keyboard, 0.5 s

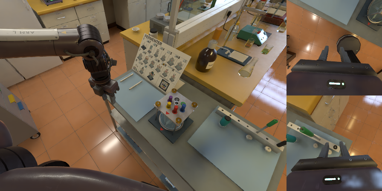R 698 598 232, 15 82 55, 96 1 -27, 35. L -156 478 364, 0 100 0, 88 0 -47, 37. Base. Camera 750, 0 78 63, 100 0 0

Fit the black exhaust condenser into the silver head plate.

R> d3 f8 s1
